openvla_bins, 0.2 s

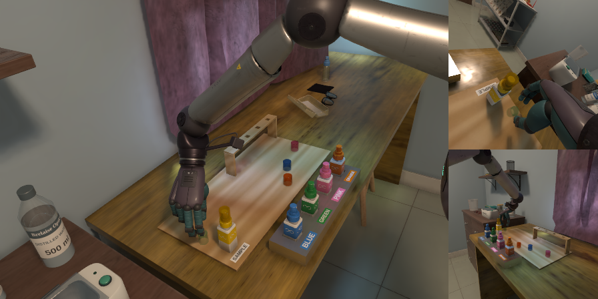R -56 171 795, 9 84 54, -19 55 -82, 34, tips 15 22 125, 24 71 125, 7 71 125, -10 40 66, -22 39 60. Base. Camera 635, -9 -84 -54

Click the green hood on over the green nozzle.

129 129 129 128 128 128 90 128 128 128 128 128 128 128 128 128 128 128 128 128 128 128 128 128 128
